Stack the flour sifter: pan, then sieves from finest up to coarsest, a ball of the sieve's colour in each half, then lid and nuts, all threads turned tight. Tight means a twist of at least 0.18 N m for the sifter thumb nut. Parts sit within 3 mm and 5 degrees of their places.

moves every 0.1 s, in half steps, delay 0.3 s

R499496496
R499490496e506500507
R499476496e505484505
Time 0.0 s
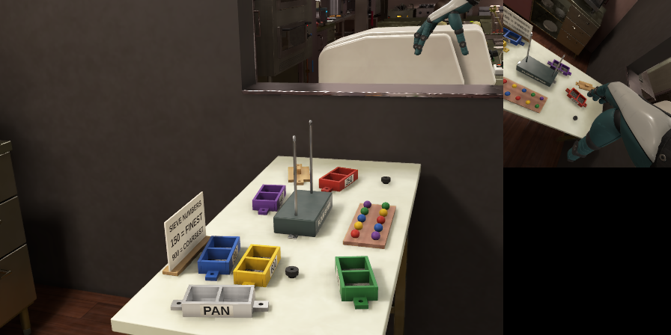C517 R621544624500600500410500544096t515488623i521606624m504606625r487607622l472604602e717464601

R500458498e505466503
R500446498e502452498
R499448496e500452500
R497456497e503460512
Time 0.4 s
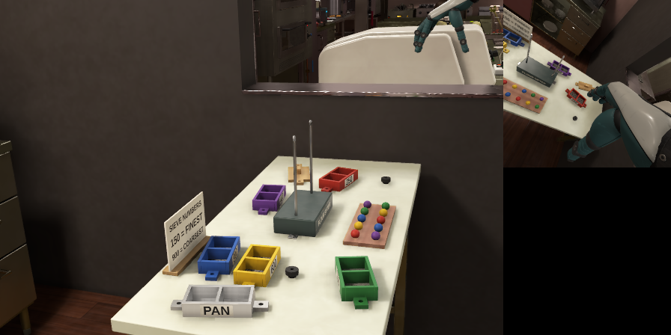C517 R621540624500600500410500544096t515488623i521606624m504606625r487607622l472604602e717460600

R496472499e504478520
hold
R498500498
hold
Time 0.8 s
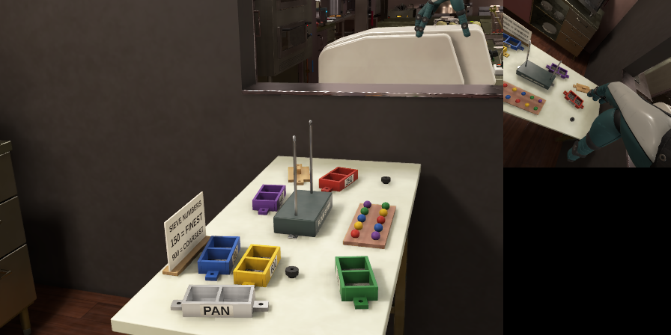C517 R621531624500600500410500544096t515488623i521606624m504606625r487607622l472604602e717451600

hold
hold
hold
R500496498 B501501504
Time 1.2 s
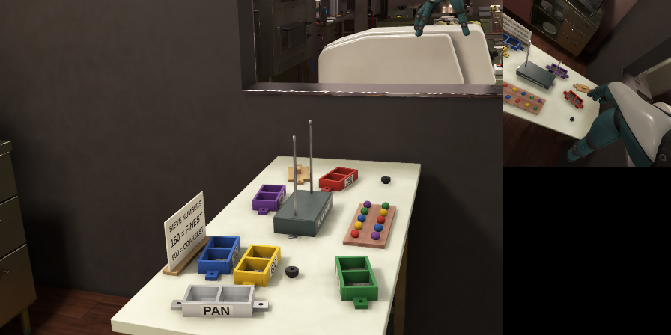C517 R621532624500600500410500544096t515488623i521606624m504606625r487607622l472604602e716450600

B504502512
B507504522
B510505532
B513507541
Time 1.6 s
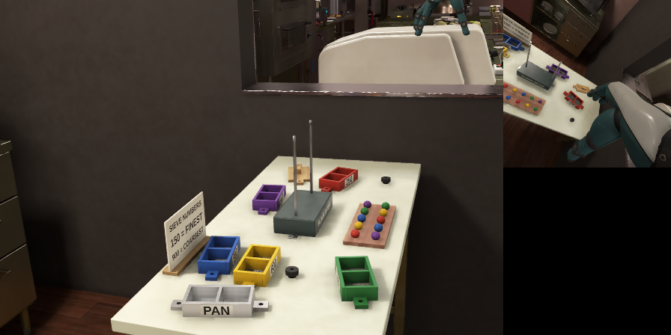C517 R619531623500600500410500543096t515488623i521606624m504606625r487607622l472604602e714451601

B516509549
B518510556
B520511562
B522513568
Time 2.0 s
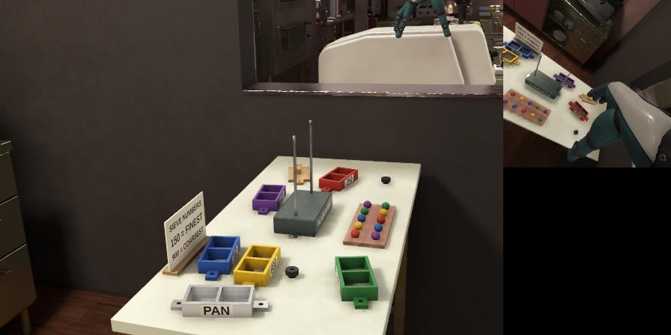C517 R600532614500600500405500532096t515488623i521606624m504606625r487607622l472604602e698450602

B523514572
B524514576
B525515579
B525515581
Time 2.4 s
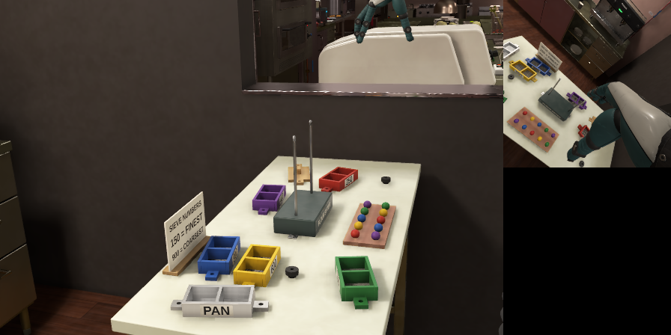C517 R571532594500600500401500512096t515488623i521606624m504606625r487607622l472604602e669450602

B525515580
B525515580
B524515577
B523514574
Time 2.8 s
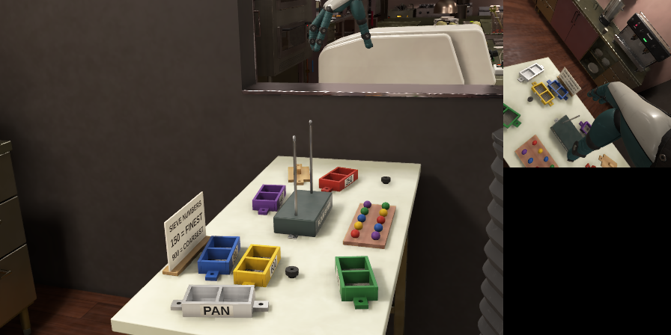C517 R543532562500600500401500488096t515488623i521606624m504606625r487607622l472604602e636450593

B522512569
B520511564
B518510557
B516509549
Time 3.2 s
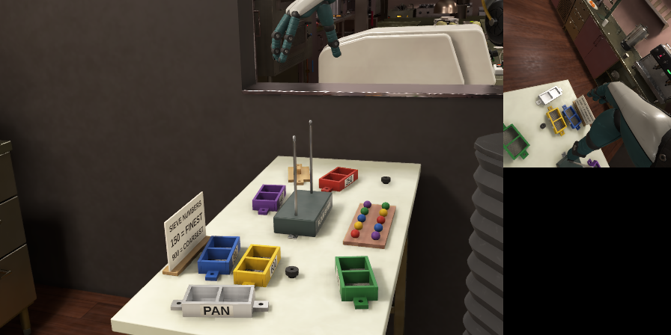C517 R524532526500600500406500465096t515488623i521606624m504606625r487607622l472604602e608450579

B513508542
B510506533
B508504524
B505502514
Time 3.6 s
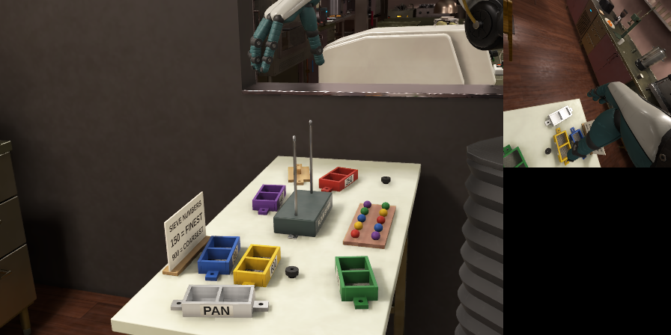C517 R516532500500600500413500451096t515488623i521606624m504606625r487607622l472604602e591451566

hold
hold
hold
hold
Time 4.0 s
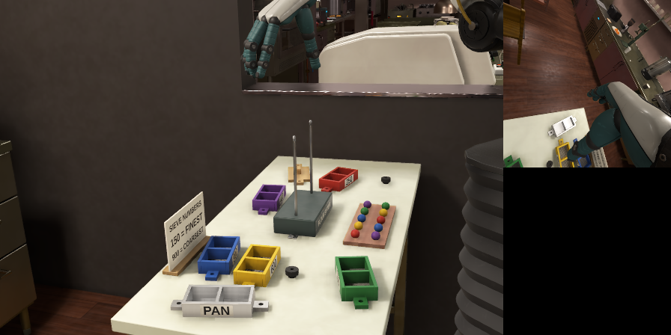C517 R514532492500600500415500447096t515488623i521606624m504606625r487607622l472604602e585451561

hold
hold
hold
hold
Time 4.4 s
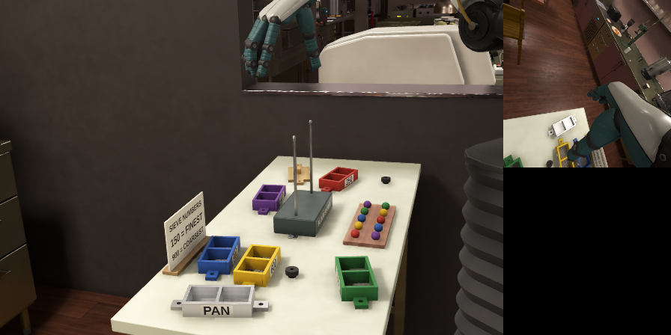C517 R515531492500600500415500447096t515488623i521606624m504606625r487607622l472604602e586451561

hold
hold
R500494498
R496492499498500502500
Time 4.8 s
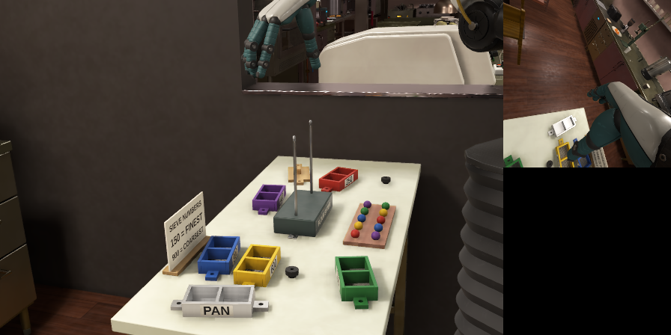C517 R514532492500600500415500447096t515488623i521606624m504606625r487607622l472604602e585451561

R490488502
R485486507497498503500
R481484508497498505500
R478482511497498505500
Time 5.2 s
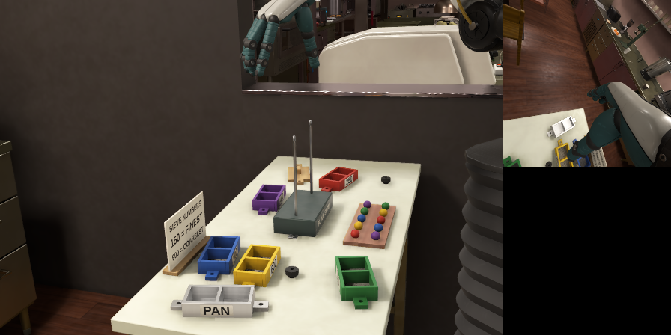C517 R513531493499600499415499447096t515488623i521606624m504606625r487607622l472604602e585452562

R472478514495500505500
R469476519495500505500
R466476522493500508500
R463476527493498508500
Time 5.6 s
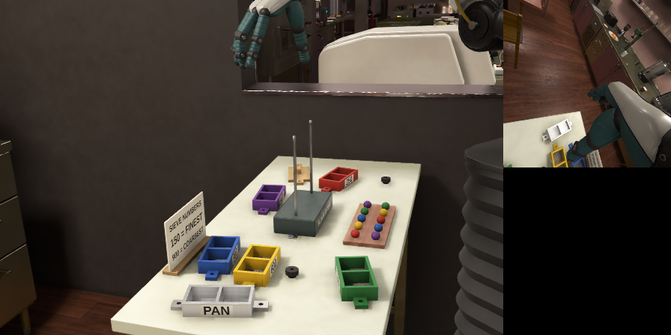C517 R508527496496600496416495446096t515488623i521606624m504606625r487607622l472604602e583456568

R460478531493498508500
R457482536493500508500
R456486540493502506500
R455490545493502506500
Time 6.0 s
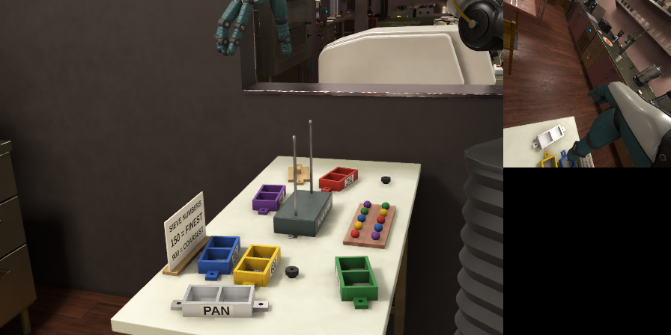C517 R500523501492599491417488446096t515488623i521606624m504606625r487607622l472604602e580465577

R453496547495500503500
R454504551495500503500
R454512551492500502500
R456522553492500502500
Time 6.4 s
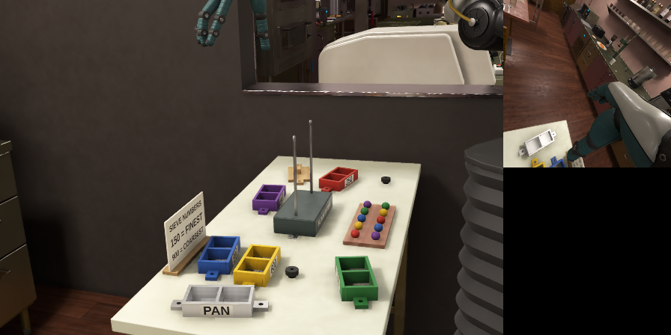C517 R491522510488598486417483447096t515488623i521606624m504606625r487607622l472604602e575478586

R456532551494500499500
R459544548493500497500
R462552543495500495500
R465564536494496493500
